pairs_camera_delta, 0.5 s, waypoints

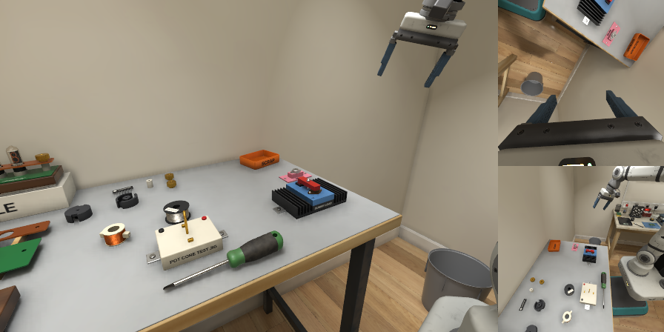R 375 -218 563, -7 73 68, -87 -38 32, 95. Base. Camera 1107, -3 -94 -35

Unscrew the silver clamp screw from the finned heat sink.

position x=-101 y=+44 z=-20 rotation rx=-5.7 ry=-4.3 rz=+0.6 grip=-67
